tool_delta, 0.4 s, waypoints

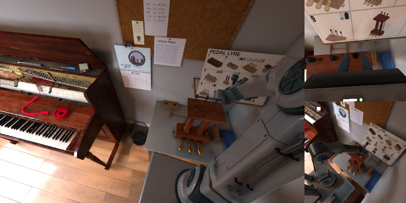R 407 502 448, 12 85 52, 98 0 -22, 29. Base. Camera 920, 0 76 65, 100 0 0

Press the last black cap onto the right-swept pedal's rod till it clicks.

R502500496500500500500
